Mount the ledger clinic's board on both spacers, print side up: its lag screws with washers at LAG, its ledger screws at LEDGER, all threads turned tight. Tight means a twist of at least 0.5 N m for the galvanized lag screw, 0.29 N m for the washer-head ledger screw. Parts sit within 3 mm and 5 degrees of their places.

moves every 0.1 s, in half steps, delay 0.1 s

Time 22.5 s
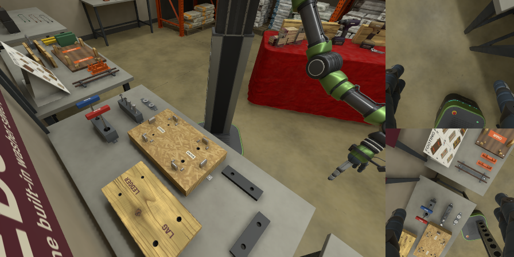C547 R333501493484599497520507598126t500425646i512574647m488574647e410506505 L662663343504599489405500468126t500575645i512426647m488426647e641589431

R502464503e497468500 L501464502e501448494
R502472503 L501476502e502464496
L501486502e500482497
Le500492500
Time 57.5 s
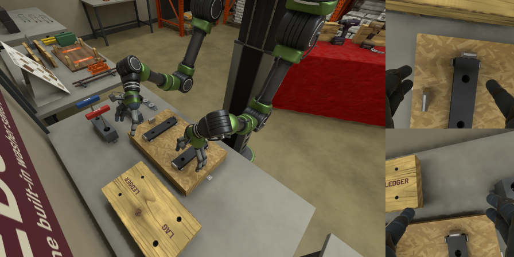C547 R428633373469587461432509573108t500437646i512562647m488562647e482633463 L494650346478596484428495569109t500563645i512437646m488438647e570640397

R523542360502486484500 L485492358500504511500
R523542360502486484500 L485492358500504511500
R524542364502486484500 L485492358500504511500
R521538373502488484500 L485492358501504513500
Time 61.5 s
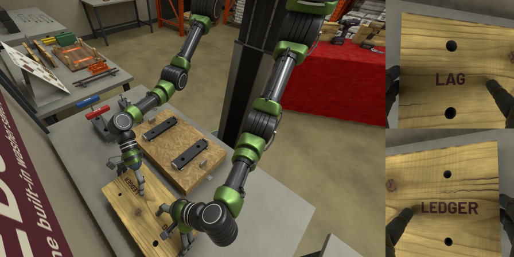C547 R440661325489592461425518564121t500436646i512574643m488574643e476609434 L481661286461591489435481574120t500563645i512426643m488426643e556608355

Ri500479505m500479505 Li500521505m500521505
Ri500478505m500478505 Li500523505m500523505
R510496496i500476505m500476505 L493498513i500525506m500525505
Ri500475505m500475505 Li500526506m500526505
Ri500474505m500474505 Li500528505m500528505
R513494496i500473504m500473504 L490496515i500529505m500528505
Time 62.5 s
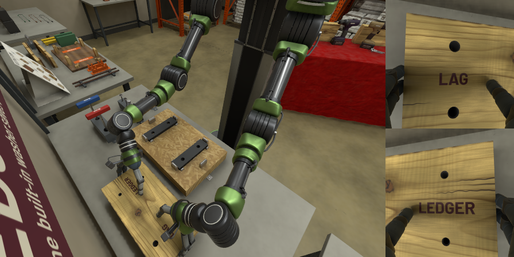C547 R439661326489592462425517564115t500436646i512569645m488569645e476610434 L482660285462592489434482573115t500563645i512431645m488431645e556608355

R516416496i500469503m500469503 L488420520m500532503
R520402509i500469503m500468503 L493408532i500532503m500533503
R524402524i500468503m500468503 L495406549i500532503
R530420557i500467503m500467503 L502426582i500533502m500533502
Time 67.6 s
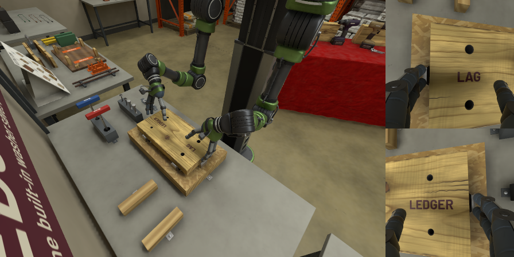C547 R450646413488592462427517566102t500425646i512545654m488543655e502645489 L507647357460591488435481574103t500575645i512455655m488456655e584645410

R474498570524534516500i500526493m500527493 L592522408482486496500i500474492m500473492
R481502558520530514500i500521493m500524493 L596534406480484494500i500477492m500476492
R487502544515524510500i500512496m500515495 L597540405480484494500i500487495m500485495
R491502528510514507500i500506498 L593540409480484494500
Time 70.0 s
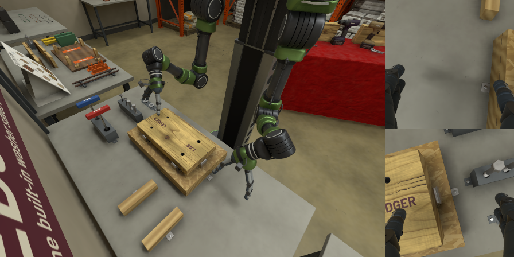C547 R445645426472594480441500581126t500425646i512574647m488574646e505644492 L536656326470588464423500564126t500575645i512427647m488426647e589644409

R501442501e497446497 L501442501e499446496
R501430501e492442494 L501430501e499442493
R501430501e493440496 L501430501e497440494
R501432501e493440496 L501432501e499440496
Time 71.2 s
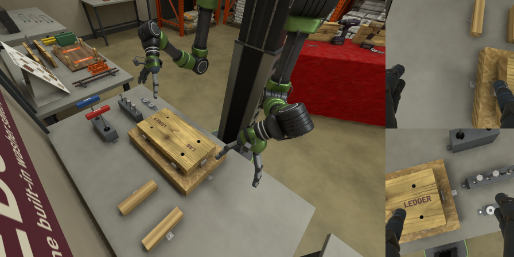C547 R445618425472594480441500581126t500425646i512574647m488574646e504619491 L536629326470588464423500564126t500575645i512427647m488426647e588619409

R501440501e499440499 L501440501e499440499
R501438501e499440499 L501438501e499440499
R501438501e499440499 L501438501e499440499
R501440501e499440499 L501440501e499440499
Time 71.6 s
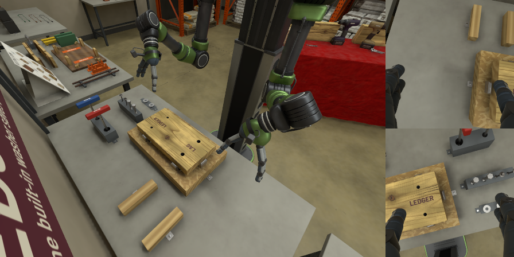C547 R445609425472594480441500581126t500425646i512574647m488574646e504610491 L536620326470588464423500564126t500575645i512427647m488426647e588610409

R501440501e499440499 L501440501e499440499
R501442501e500440500 L501440501e499440499
R501440501e500440500 L501440501e499440499
R501440501e500440500 L500440503e500440500
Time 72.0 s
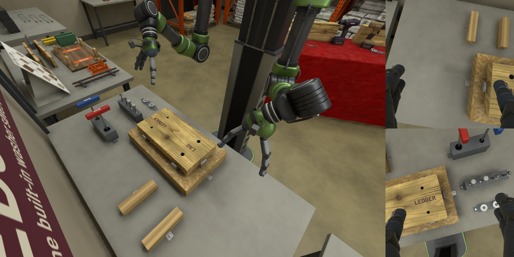C547 R445600425472594480441500581126t500425646i512574647m488574646e504601491 L536611326470588464423500564126t500575645i512427647m488426647e588600409

R500442503e500440500 L500442503e500440500
R500448503e503442503 L500448503e500440503
R500458503e507446504 L501456501e501446504
R501470501e506460503 L503470503e501460504
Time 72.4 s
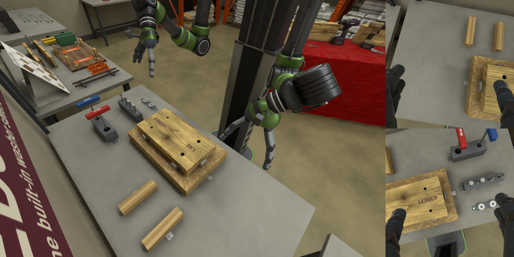C547 R445591425472594480441500581126t500425646i512574647m488574646e504592492 L536602326470588464423500564126t500575645i512427647m488426647e589591409

L503482503
hold
hold
hold
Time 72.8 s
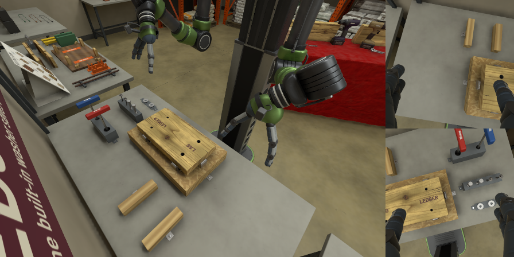C547 R445587425472594480441500581126t500425646i512574647m488574646e505587492 L536599326470588464423500564126t500575645i512427647m488426647e589586410

hold
hold
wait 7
R498518516501502499500t500506500i500494499m500494500
R494540528503504494500t500512500i500488499m500488500
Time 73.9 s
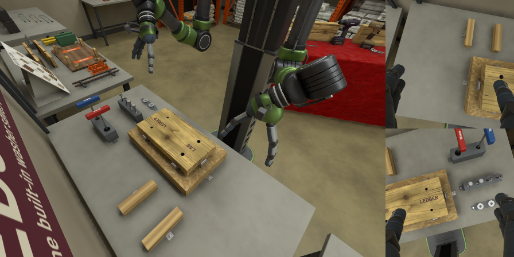C547 R445587425472594480441500581126t500425646i512574647m488574646e505587492 L536599326470588464423500564126t500575645i512427647m488426647e589586409

R488574545506506492500m500488500
R484600558509508489500t500510500i500489500m500489500
R479618568509508486500t500511500i500488500m500489500
R478628572510510485500t500511500i500488500m500488500
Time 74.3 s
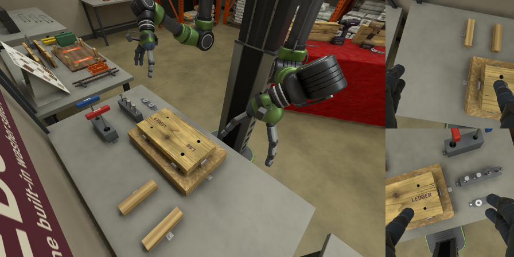C547 R443599432476596484444500583104t500439646i512560647m488559647e509587495 L536599326470588464423500564126t500575645i512427647m488426647e589586409

R478632575510510485500t500510500i500489500m500489500
R478634575510510485500t500510500i500488497m500488498
R478634578510510485500t500511496i500488493m500488493
R477634576510510485500t500511492i500487487m500488488
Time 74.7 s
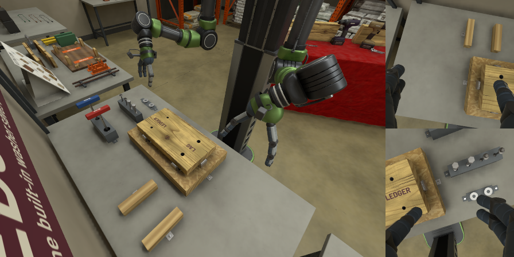C547 R439619443484598490448500585076t500451646i512545645m488545646e514587499 L536599326470588464423500564126t500575645i512427647m488426647e589586409

R478634578510510485500t500512486i500488487m500488486
R479634576510510485500t500511487i500496493m500496493
R478634575510510485500t500504494i500497496m500497495
R479632573509508486500t500503496i500499498m500498498
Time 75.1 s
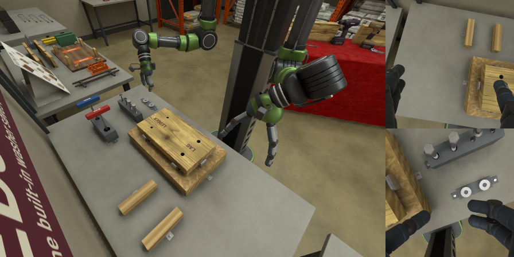C547 R436640454492600495453500588049t500466632i512532633m488532633e514587498 L536599326470588464423500564126t500575645i512427647m488426647e589586409

R479632565507508487500t500505499i500495498m500495498
R485628554506506489500t500502498i500499499m500499499
R490608535t500507496i500495498m500495498
R497582520t500499499i500501500m500501500
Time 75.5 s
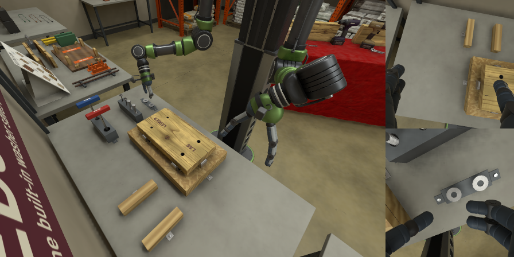C547 R433660464499600499456501590043t500470630i512529631m488529631e509587497 L536598326470588464423500564126t500575645i512427647m488426647e589586409

R501550510
hold
hold
Ri500501500
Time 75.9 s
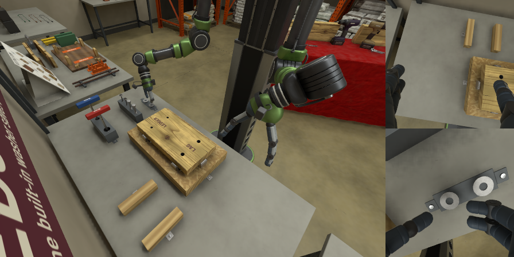C547 R432669466500600500457500590044t500469629i512530631m488530631e506587497 L536598326470588464423500564126t500575645i512427647m488426647e589586409

hold
hold
R499514499
R499528499
R499540499
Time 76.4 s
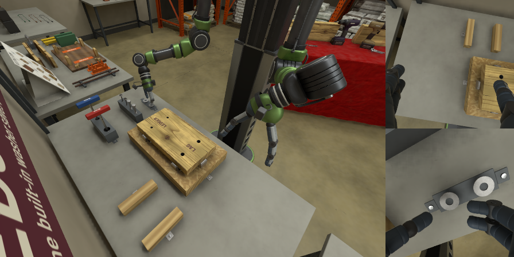C547 R432670466500600500457500590044t500469629i512530631m488530631e505587497 L536598326470588464423500564126t500575645i512427647m488426647e589586409

R500546500
R501542501
R501536501
R501524501
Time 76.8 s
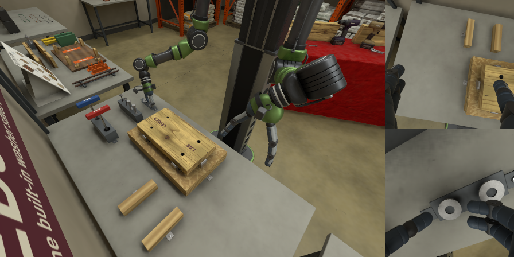C547 R432676465500600500457500590044t500469629i512530631m488530631e503586496 L536598326470588464423500564126t500575645i512427647m488426647e589586409

hold
R501504501
hold
hold
Rt500504500i500496500m500496500
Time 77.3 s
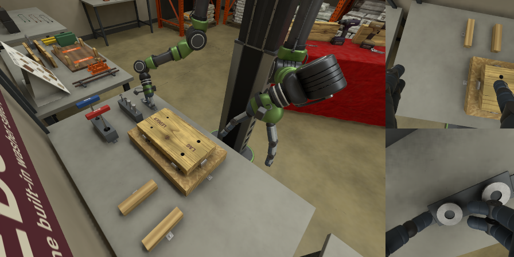C547 R432679465500600500457500590044t500469629i512530631m488530631e501586496 L536598326470588464423500564126t500575645i512427647m488426647e589586409

Rt500505500i500495500m500495500
Rt500505500i500495500m500495500
Rt500505500i500495500m500495500
Rt500505500i500495500m500495500
Rt500505500i500495500m500495500
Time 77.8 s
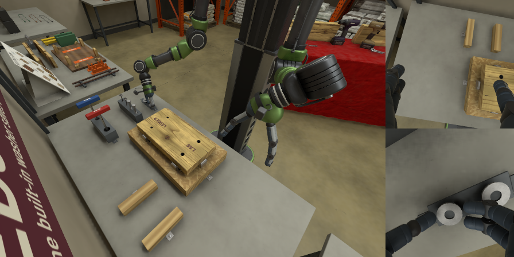C547 R432679465500600500457500590034t500474629i512525631m488525631e501586496 L536598326470588464423500564126t500575645i512427647m488426647e589586409

Rt500505500i500495500m500495500
Rt500505500i500495500m500495500
Rt500500501i500495500m500499500
Rt500501500i500499500
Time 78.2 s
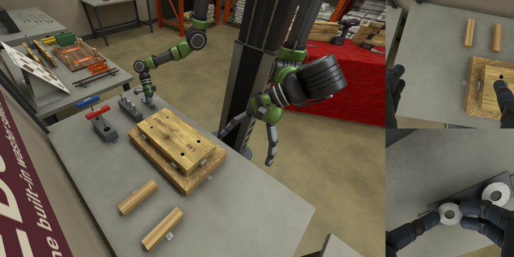C547 R432679465500600500457500590023t500480629i512520631m488520631e501586496 L536598326470588464423500564126t500575645i512427647m488426647e589586409

Rt500502499i500499499m500498499
Rt500504498i500498499m500497499
R501498501
R501488501t500504498m500496498
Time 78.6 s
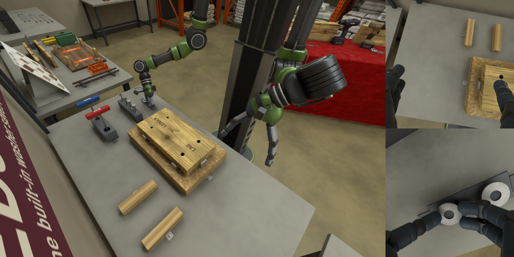C547 R432679465500600500457500590021t500481629i512518631m488520631e501586496 L536599326470588464423500564126t500575645i512427647m488426647e589586409

R501472501
R500442500
R503416497
R519400482500500503500
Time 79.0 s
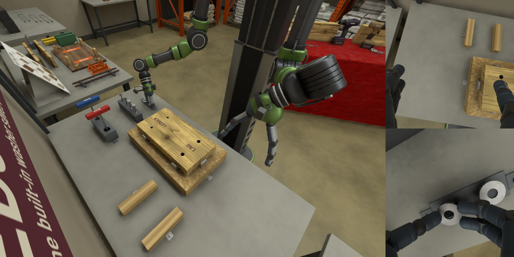C547 R432675465500600500457500590021t500481629i512518631m488520631e503587496 L536598326470588464423500564126t500575645i512427647m488426647e589586409

R537394464497498506500
R562404437496494510500
R579416417493492513500
R592428405493492515500
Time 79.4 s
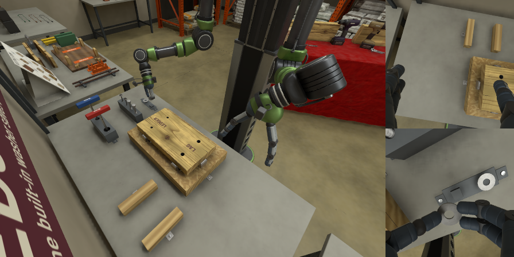C547 R436660461497600499456500590021t500481629i512517630m488520631e512587498 L536598326470588464423500564126t500575645i512427647m488426647e589586409

R596434398491492514500
R595440394491492514500
R592446388491494511500
R585458381
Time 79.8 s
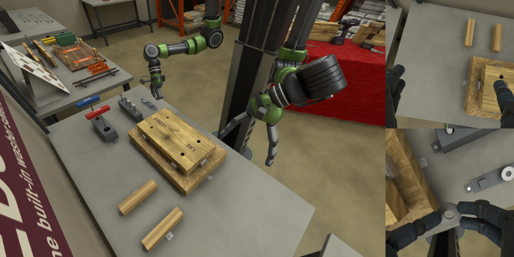C547 R449650446490599496452499588021t500481629i512517630m488520631e523586503 L536599326470588464423500564126t500575645i512427647m488426647e589586409

R576468372
R568480364499500499500
R561488356500502494500
R557496355501502493500
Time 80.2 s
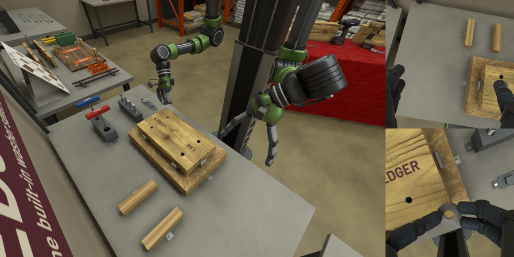C547 R461644427486599494451499587021t500481629i512517630m488520631e521586506 L536598326470588464423500564126t500575645i512427647m488426647e589586409

R555498354503504492500
R554498352503504492500
R552498353503504492500
R552496353502504490500
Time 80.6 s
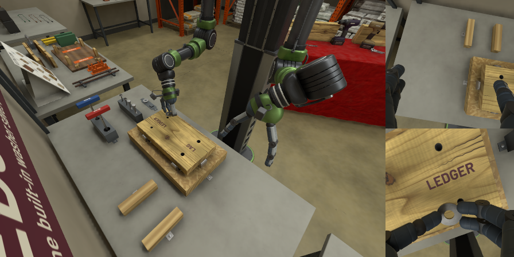C547 R470644404490599496452499588021t500481629i512517630m488520631e512587496 L536599326470588464423500564126t500575645i512427647m488426647e589586409

R554498355502504490500
R554496355502504490500
R554496355503504492500
R552496356503504492500
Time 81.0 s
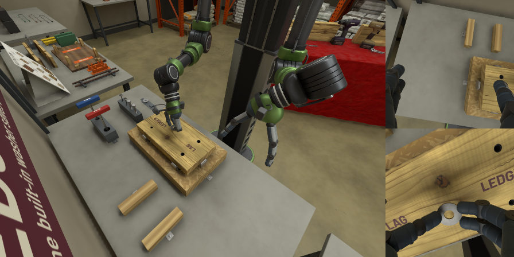C547 R478644382495600498454499589021t500481629i512517630m488520631e505585479 L536599326470588464423500564126t500575645i512427647m488426647e589586409

R551500363501504493500
R541514390500504494500
R531528423
R517526458500502497500
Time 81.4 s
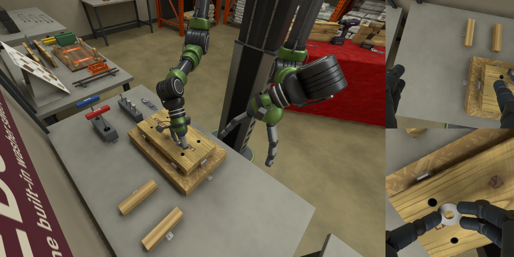C547 R485644360499600500456499590021t500481629i512517630m488520631e502578459 L536599325470588464423500564126t500575645i512427647m488426647e589586410

R509516483
hold
hold
R500500503
